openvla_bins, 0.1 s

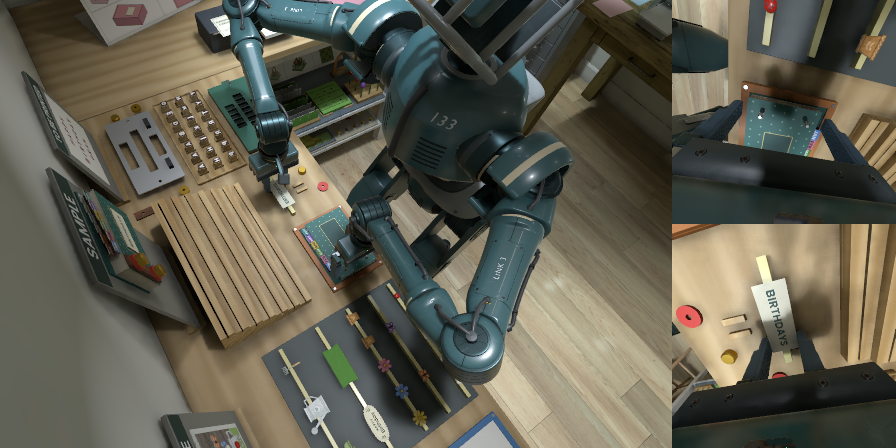R -156 -103 1095, -9 49 86, -84 43 -34, 35. L 48 85 985, -9 49 87, -84 43 -33, 110. Base. Camera 936, 9 -49 -87

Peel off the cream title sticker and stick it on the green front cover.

128 128 127 130 127 129 70 130 129 117 128 128 128 255 128 128 128
